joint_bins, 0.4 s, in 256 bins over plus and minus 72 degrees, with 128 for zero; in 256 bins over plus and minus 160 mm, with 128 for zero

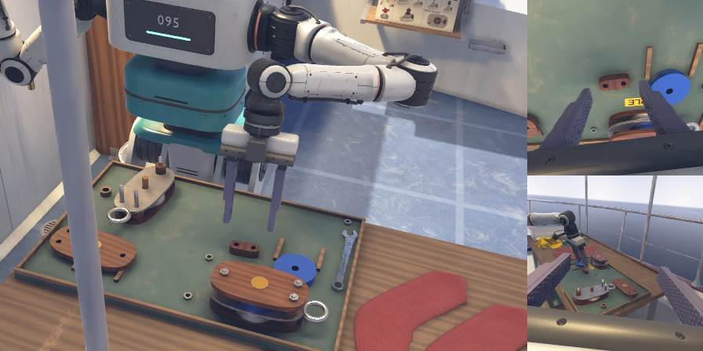R joints -4 40 80 138 -45 89 -5, 252 -279 332, 60 80 -7, 79 -60 -7, 128. L joints 91 65 -82 120 -100 89 -120, 458 283 80, 29 2 -96, -8 100 0, 70. Torso joints 296. Base. Camera 1278 471 770, -80 -17 -58, -26 96 8

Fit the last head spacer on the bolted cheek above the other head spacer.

128 128 128 128 128 128 128 255 125 127 126 126 125 125 128 139 128 128 128 128
